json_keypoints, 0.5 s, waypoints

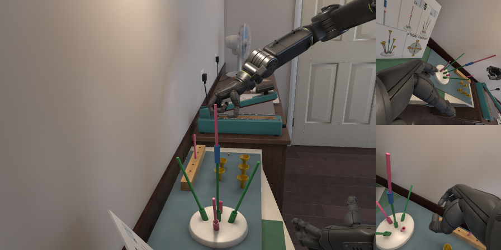R 471 -356 232, 22 42 -88, 95 -28 11, 13, tips 14 21 91, 14 57 92, 5 37 62, -8 33 55, -18 33 50. L 397 49 191, -22 -96 -15, -88 13 45, 81, tips 13 10 103, 18 -89 104, 3 -90 105, -11 -90 102, -24 -88 86. Base. Camera 678 455 533, -12 -93 -36, -99 15 -5
{"right": {"points": [445.0, -405.9, 337.4, 455.7, -351.3, 229.8, 486.9, -360.4, 233.3], "thumb": [13.8, 21.5, 90.7], "index": [14.5, 56.7, 91.8], "middle": [5.3, 37.0, 61.8], "ring": [-8.1, 33.5, 55.2], "little": [-17.6, 33.2, 49.6]}, "left": {"points": [423.4, 165.1, 209.2, 352.5, 56.1, 213.8, 441.4, 42.9, 168.5], "thumb": [12.7, 10.3, 103.3], "index": [17.7, -89.0, 104.3], "middle": [3.3, -89.5, 105.3], "ring": [-10.5, -90.1, 102.1], "little": [-23.6, -87.9, 85.7]}, "base": [0.0, 0.0, 0.000]}

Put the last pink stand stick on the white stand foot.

{"right": {"points": [452.1, -565.3, 252.5, 488.9, -515.1, 148.6, 509.7, -540.8, 148.8], "thumb": [13.8, 21.5, 90.6], "index": [13.7, 56.5, 91.9], "middle": [5.3, 37.0, 61.9], "ring": [-8.1, 33.4, 55.2], "little": [-17.4, 33.2, 49.6]}, "left": {"points": [423.5, 165.0, 209.1, 352.6, 55.9, 213.7, 441.5, 42.7, 168.4]}, "base": [-0.1, 0.0, 0.000]}
